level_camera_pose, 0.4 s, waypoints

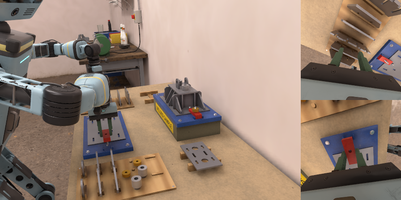R -217 469 957, 0 100 0, -97 0 -23, 28. L -343 408 1476, 0 100 -1, 48 -1 -88, 46. Base. Camera 536, -2 33 94, 100 7 0
R446617489500600500403500477028 L414602619500600499548499412046 B500500500

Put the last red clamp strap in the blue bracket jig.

R446618489500600500403500477000
